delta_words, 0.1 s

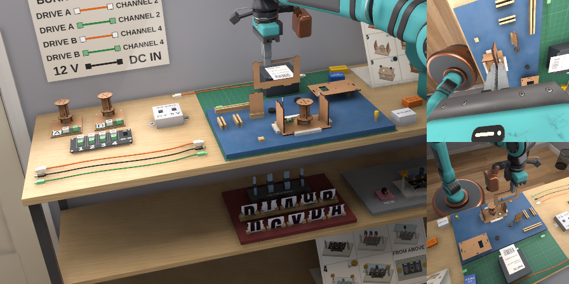R 104 582 1509, -1 100 1, -20 -1 98, 3. Camera 808, -4 48 88, 100 8 0

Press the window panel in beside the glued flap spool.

R right 54 down 11 near 50 tipaway 0 close 3
